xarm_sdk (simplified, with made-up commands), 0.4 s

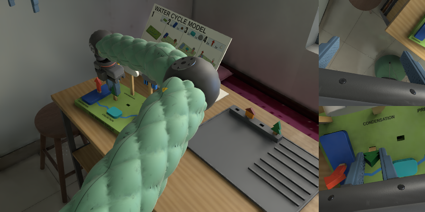R 897 172 71, 14 -3 -99, -24 -97 -1, 26. L 875 522 336, 0 0 -100, 0 -100 0, 110. Camera 123 -431 776, 69 36 -63, 47 -88 0
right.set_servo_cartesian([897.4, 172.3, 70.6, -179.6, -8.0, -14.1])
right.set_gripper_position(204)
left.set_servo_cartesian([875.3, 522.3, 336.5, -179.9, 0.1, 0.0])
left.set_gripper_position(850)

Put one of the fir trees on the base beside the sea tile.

right.set_servo_cartesian([897.0, 172.7, 60.4, -179.6, -8.0, -14.1])
right.set_gripper_position(136)
left.set_servo_cartesian([875.4, 522.6, 336.3, -180.0, 0.1, 0.0])
